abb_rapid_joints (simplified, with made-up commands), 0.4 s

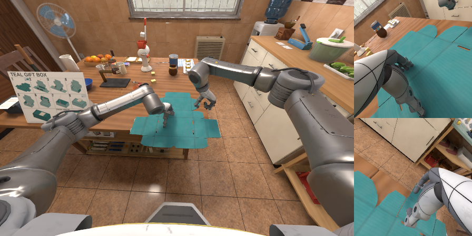R joints 81 37 -76 72 -106 102 -42, 666 -130 86, 0 24 -97, 2 -97 -24, 25, tips 15 21 124, 17 77 122, 7 47 79, -11 43 70. L joints 53 42 -52 99 -140 70 -129, 636 76 17, 1 -5 -100, -98 21 -2, 104, tips 9 10 133, 25 -113 135, 6 -112 135, -11 -113 131. Torso joints 633. Base. Head 2 47. Camera 134 3 571, 68 3 -74, 4 -100 0
T_ROB_R: MoveAbsJ [80.9,37.1,-75.5,71.7,-106.3,101.9,-41.9], v10, fine, tool0;
T_ROB_R: g_MoveTo 25.4;
T_ROB_R: Set_thumb [14.6,20.5,124.3];
T_ROB_R: Set_index [17.1,77.4,122.3];
T_ROB_R: Set_middle [6.5,46.9,79.4];
T_ROB_R: Set_ring [-10.6,43.3,70.2];
T_ROB_L: MoveAbsJ [52.9,41.7,-52.1,99.4,-139.8,70.1,-129.0], v10, fine, tool0;
T_ROB_L: g_MoveTo 103.7;
T_ROB_L: Set_thumb [8.8,10.0,133.0];
T_ROB_L: Set_index [24.9,-112.6,134.8];
T_ROB_L: Set_middle [5.9,-112.4,134.6];
T_ROB_L: Set_ring [-11.4,-113.3,131.3];
Set_torso [633.1];
Set_base [0.0,0.0,0.0];
Set_head [2.2,47.3];

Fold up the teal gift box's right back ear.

T_ROB_R: MoveAbsJ [80.9,37.0,-75.6,71.6,-106.3,101.9,-42.1], v10, fine, tool0;
T_ROB_R: g_MoveTo 28.0;
T_ROB_R: Set_thumb [14.7,19.9,122.0];
T_ROB_R: Set_index [16.1,81.4,123.4];
T_ROB_R: Set_middle [6.5,46.9,80.3];
T_ROB_R: Set_ring [-10.6,43.5,71.2];
T_ROB_L: MoveAbsJ [52.9,41.6,-52.3,98.6,-139.0,69.9,-129.6], v10, fine, tool0;
T_ROB_L: Set_thumb [8.8,9.9,133.1];
T_ROB_L: Set_index [24.9,-112.5,134.8];
T_ROB_L: Set_middle [6.5,-112.6,135.3];
Set_base [0.1,-0.2,0.0];
